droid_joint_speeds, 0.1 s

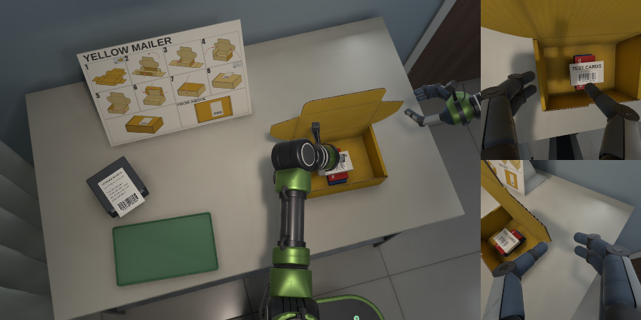R joints 20 27 56 56 -108 10, 654 -230 983, 51 57 -64, 74 -67 -1, 40, tips 0 -29 145, 12 28 147, -12 28 146. L joints -11 6 89 42 -78 86, 552 51 935, 28 -8 -96, -11 -99 5, 75, tips 0 46 146, 12 -47 147, -12 -45 147. Torso joints 778. Base. Camera 158 316 2144, 33 -6 -94, -14 -99 1

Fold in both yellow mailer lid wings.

[0.00, 0.02, -0.03, 0.00, 0.01, -0.01, 0.68, 0.000, 0.000, 0.000, 0.000, 0.000, 0.000, 0.000, 0.000, 0.000, 0.85, -0.12, 0.06, 0.45, -0.66, -1.42, 0.57, 0.000, -0.027, 0.000, 0.000, 0.021, 0.000, 0.000, 0.029, 0.000, 0.000, 0.000, 0.000, 0.00]
